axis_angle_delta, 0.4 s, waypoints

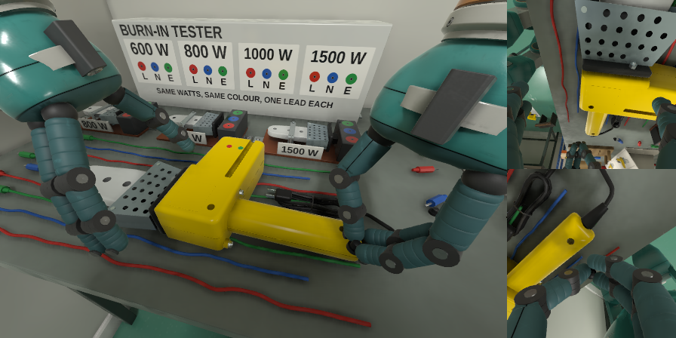R 310 -57 88, -16 14 -98, -64 -77 0, 0, tips 0 -9 145, 12 4 145, -12 8 147. L 319 162 103, 1 -42 -91, 100 4 -1, 126, tips 0 75 145, 12 -74 147, -12 -74 147. Base. Head 14 40. Camera 191 20 248, 75 18 -64, 23 -97 0

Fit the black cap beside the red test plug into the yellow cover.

right position: -0.2 7.1 1.1; rotation: 0.00 0.45 -0.89 25.3; thumb: 0.0 0.3 -0.1; index: 0.0 0.0 0.0; middle: 0.0 -0.6 -0.2
left position: 0.0 0.0 0.0; thumb: 0.0 -0.1 0.1; index: 0.0 0.0 0.0; middle: 0.0 0.0 0.0
base: 0.0 0.0 0.0
